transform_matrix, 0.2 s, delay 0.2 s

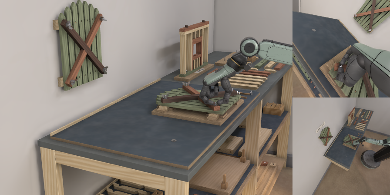R 595 -44 74, 0 0 -100, 100 -5 0, 3, tips 22 40 129, 24 70 131, 8 54 76, -14 52 68. Base. Camera 726 1496 580, 9 -95 -29, -100 -8 -2
matrix: 0.053 0.999 -0.001 0.595 0.999 -0.053 -0.003 -0.044 -0.003 -0.001 -1.000 0.074; gripper: 0.003; thumb: 0.022 0.040 0.129; index: 0.024 0.070 0.131; middle: 0.008 0.054 0.076; ring: -0.014 0.052 0.068
base: 0.000 0.000 0.000

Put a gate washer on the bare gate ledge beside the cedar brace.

matrix: 0.053 0.999 -0.001 0.595 0.999 -0.053 -0.002 -0.044 -0.002 -0.001 -1.000 0.074; gripper: 0.006; thumb: 0.022 0.037 0.129; index: 0.023 0.073 0.131
